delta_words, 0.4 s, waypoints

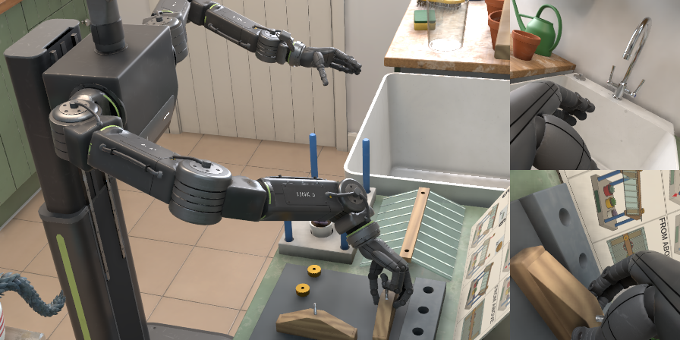R 163 989 1081, -16 87 -47, 95 0 -31, 23, tips 13 21 105, 20 57 106, 5 57 105, -8 34 54, -18 33 50. L 144 837 1739, 50 43 -76, -86 12 -50, 81, tips 13 10 103, 18 -89 104, 3 -90 105, -11 -90 102, -24 -88 86. Base. Camera 1043, -5 53 84, 100 8 0

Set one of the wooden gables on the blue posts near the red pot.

R up 37 tipaway 0 close 17t500510498i500495499m499496499r500500497l502500497 L right 0 tipaway 0 B500500500
